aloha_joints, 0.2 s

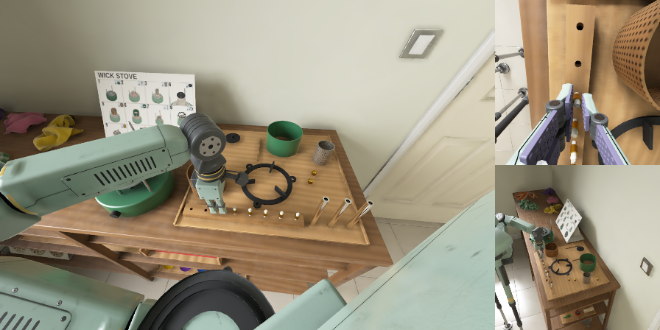R joints -58 108 72 141 65 87 36, 499 -88 65, 0 0 -100, 85 -52 0, 11. Torso joints 606. Base. Head -28 46. Camera 227 -38 507, 61 -33 -72, -47 -88 0
[-1.009, 1.886, 1.260, 2.455, 1.137, 1.511, 0.632, 0.09, 0.606, 0.000, 0.000, 0.000, -0.488, 0.804]

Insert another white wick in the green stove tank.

[-1.009, 1.886, 1.259, 2.456, 1.136, 1.512, 0.632, 0.06, 0.606, 0.000, 0.000, 0.000, -0.488, 0.803]
